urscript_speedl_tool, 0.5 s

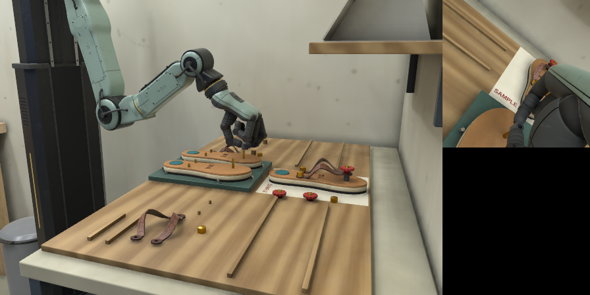R 60 267 1026, 0 100 0, 94 0 -34, 0, tips 23 43 128, 24 70 130, 8 54 75, -13 51 67. Base. Camera 343, 0 25 97, 100 0 0

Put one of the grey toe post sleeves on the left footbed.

speedl(in_tool([0.000, -0.001, 0.048, 0.00, 0.00, 0.00]), a=5)
rq_move(255)
set_thumb([0.000, 0.000, 0.000])
set_index([0.000, 0.000, 0.000])
set_middle([0.000, 0.000, 0.000])
set_ring([0.000, 0.000, 0.000])
set_base([0.000, 0.000, 0.000])
